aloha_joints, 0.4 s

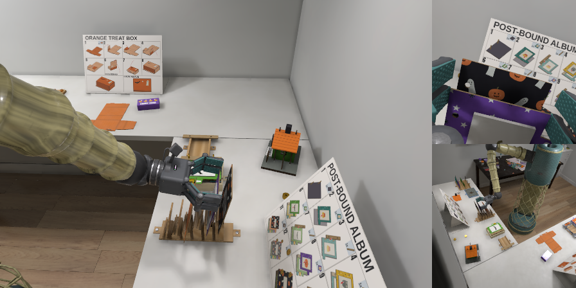R joints 116 41 20 106 17 79 143, 840 -521 1077, 73 -65 -21, -66 -75 0, 112. Torso joints 815. Base. Camera 526 -903 1603, 48 61 -63, 78 -62 -1
[2.032, 0.715, 0.343, 1.845, 0.298, 1.374, 2.502, 1.00, 0.815, 0.000, 0.000, 0.000]

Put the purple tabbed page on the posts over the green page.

[2.033, 0.715, 0.343, 1.846, 0.298, 1.374, 2.502, 0.92, 0.815, 0.000, 0.000, 0.000]
